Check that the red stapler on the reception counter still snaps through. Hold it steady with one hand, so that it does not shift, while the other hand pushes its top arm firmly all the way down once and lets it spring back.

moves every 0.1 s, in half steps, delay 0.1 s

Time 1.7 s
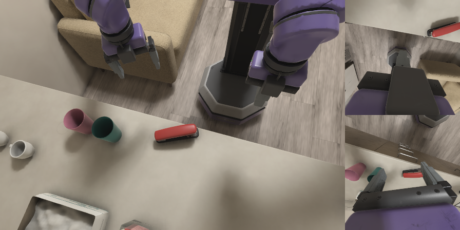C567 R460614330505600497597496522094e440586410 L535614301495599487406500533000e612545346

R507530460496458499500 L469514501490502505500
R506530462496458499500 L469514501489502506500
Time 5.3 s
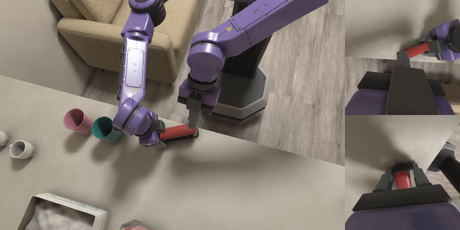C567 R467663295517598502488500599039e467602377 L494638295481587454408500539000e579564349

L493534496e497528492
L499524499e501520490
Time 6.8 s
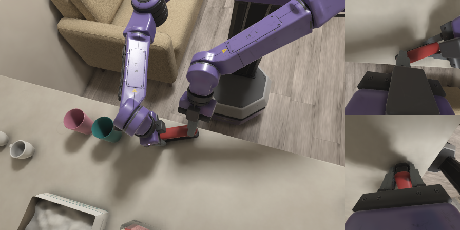C567 R468664295517599502488500599038e468602376 L493652294480586453408500539000e578575345

L499544499
L499540499
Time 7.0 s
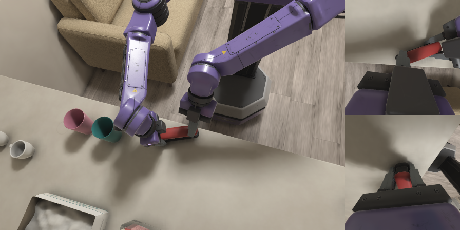C567 R468664295517599502488500599038e468602376 L493653294479586453408499539000e578576345

R496504493 L499542499
hold
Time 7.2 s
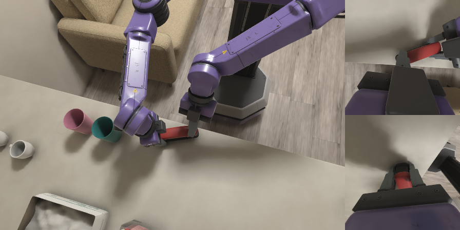C567 R468664295517599502488500599038e469602376 L493653294479586453408499539000e578576345

hold
hold
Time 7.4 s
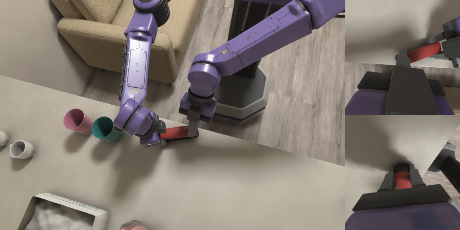C567 R468664295517599502488500599038e469602375 L493653294479585452408499539000e578576345

R496502496 L496518499
R497500497 L496496499
L493470499
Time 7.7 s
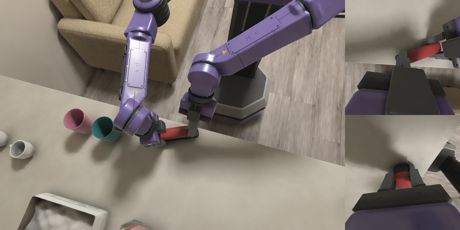C567 R468664295517599502488500599038e469602376 L493653294479586453408499539000e578576345

R499500499 L494454500
L502438504e513470501
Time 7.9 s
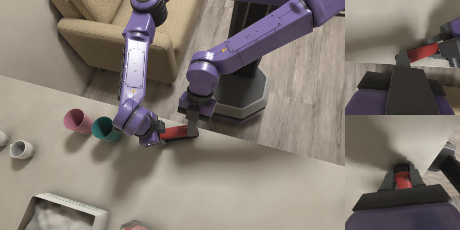C567 R467663295518598502488500599038e468602376 L493649294480586454408500539000e578574345

R500502500499500501530 L510422507e524456501
L525418518e535440500
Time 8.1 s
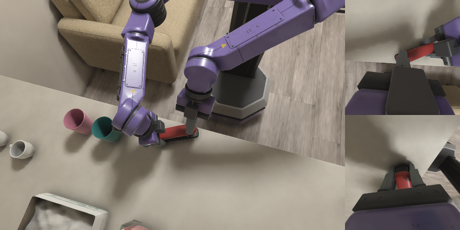C567 R467663295518598502488500599038e467602377 L492645294480587454408500539000e579572345

L539426528e547430503
L551438539e555426505
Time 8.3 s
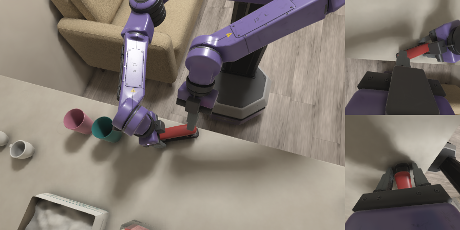C567 R467663295517598502488500599067e467602377 L494637295480587454408500539000e582567345

R501496501 L556446542e558430508
R500482500 L554454542e554438510
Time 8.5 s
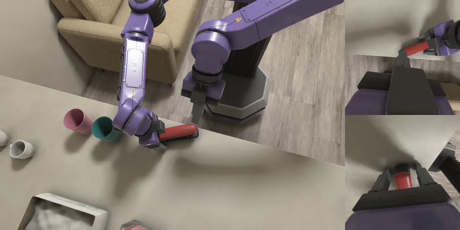C567 R467664295517598502488500599068e467602377 L499631299480586454408500539000e587560346

R497464500 L548462537500500500540e548450510
R494434500 L538472530500500500540
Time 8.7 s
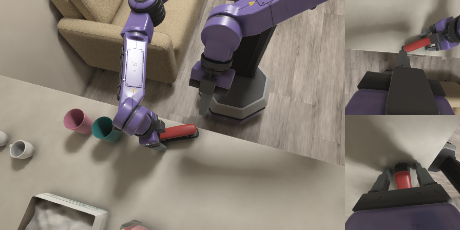C567 R467663295517598502488500599068e466602377 L504626303480586454408500539000e593553347

R493408499500500500526 L528480520501500499540
R491392497 L516490512501500499540
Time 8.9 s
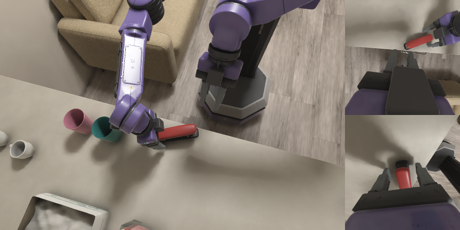C567 R467658295517599502488500599068e466599377 L508623306480586454408500539041e597549348

R490390499 L507496504501500499539
R492400500
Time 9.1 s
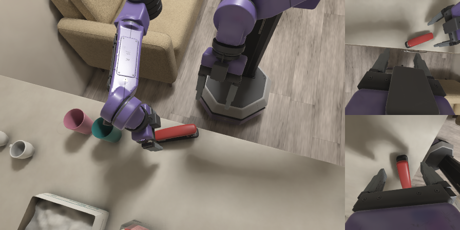C567 R466647295517599501488501599094e466594377 L509622307480586454408500539081e599548348

R493414499
R496434499
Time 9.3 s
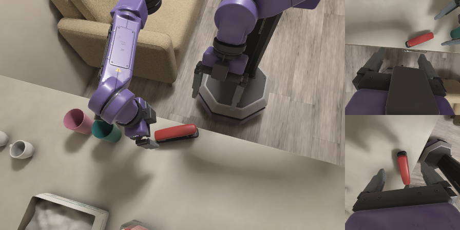C567 R465638295517599501488501599094e466589377 L510622307480587454408500539094e599548348

R497452500
R500472500
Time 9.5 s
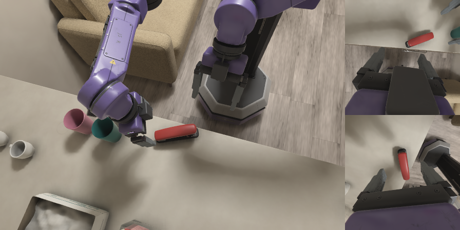C567 R464631294517599501488501599094e468586376 L510622307480587454408500539094e599548348

hold
hold
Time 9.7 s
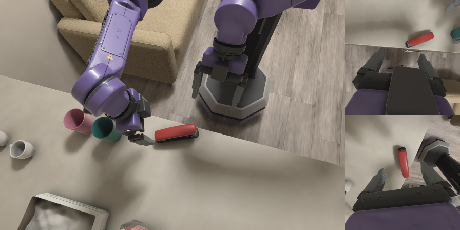C567 R464628294517599502488501599094e469584376 L510622307480587454408500539094e599548348

hold
hold
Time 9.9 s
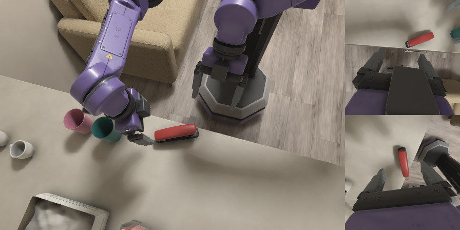C567 R464627294517599502488500599094e470584375 L510622307480587454408500539094e599548348

R500500500
hold
hold
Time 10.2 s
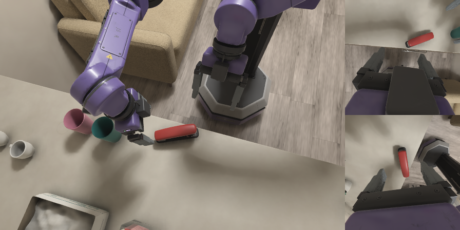C567 R464627294517599502488500599094e470584375 L510622307480587454408500539094e599548348

hold
hold
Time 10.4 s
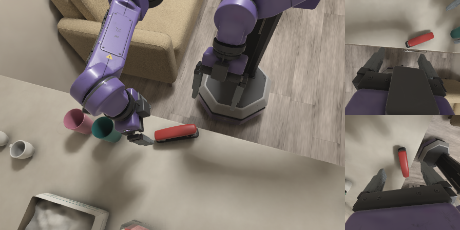C567 R464627294517599502488500599094e470584375 L510622307480587454408500539094e599548348

hold
hold
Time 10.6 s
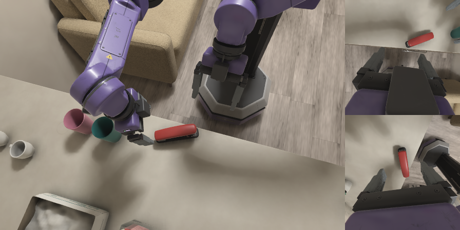C567 R464627294517599502488500599094e470584375 L510622307480587454408500539094e599548348

hold
hold
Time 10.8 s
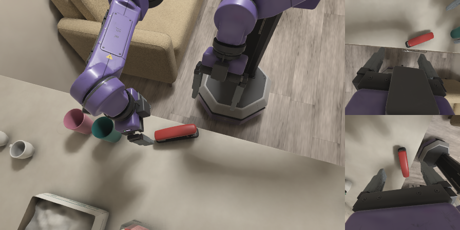C567 R464627294517599502488500599094e470584375 L510622307480587454408500539094e599548348

hold
hold
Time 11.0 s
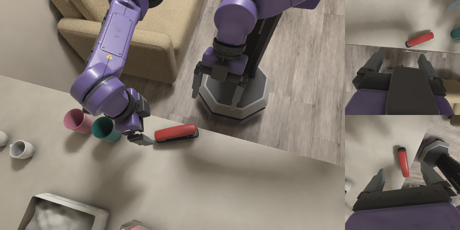C567 R464627294517599502488500599094e470584375 L510622307480587454408500539094e599548348

done
